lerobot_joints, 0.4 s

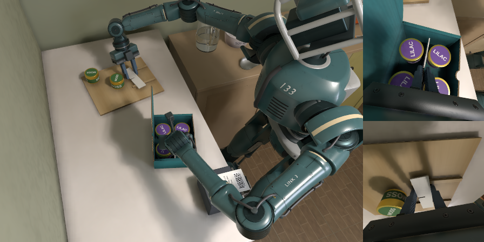R joints 87 53 -104 51 119 -86 -120, 514 -427 24, -14 35 -93, -91 -41 -1, 35. L joints 81 27 -95 97 -78 53 -39, 422 -39 39, -11 -56 -82, -98 20 0, 9. Torso joints 384. Base. Camera 589 530 961, -19 -56 -80, -96 27 4
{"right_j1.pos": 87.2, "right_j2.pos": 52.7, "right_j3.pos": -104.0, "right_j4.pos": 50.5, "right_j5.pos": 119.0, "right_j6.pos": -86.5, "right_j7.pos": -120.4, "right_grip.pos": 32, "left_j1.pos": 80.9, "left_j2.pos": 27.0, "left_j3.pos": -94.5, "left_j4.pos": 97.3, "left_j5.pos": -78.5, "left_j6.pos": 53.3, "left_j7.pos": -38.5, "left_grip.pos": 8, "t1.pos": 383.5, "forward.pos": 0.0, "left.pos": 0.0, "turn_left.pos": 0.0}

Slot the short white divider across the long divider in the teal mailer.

{"right_j1.pos": 87.6, "right_j2.pos": 52.8, "right_j3.pos": -103.9, "right_j4.pos": 50.8, "right_j5.pos": 118.8, "right_j6.pos": -86.7, "right_j7.pos": -120.2, "right_grip.pos": 23, "left_j1.pos": 81.2, "left_j2.pos": 27.1, "left_j3.pos": -94.3, "left_j4.pos": 97.5, "left_j5.pos": -78.2, "left_j6.pos": 53.6, "left_j7.pos": -38.3, "left_grip.pos": 8, "t1.pos": 383.6, "forward.pos": 0.0, "left.pos": 0.0, "turn_left.pos": 0.0}
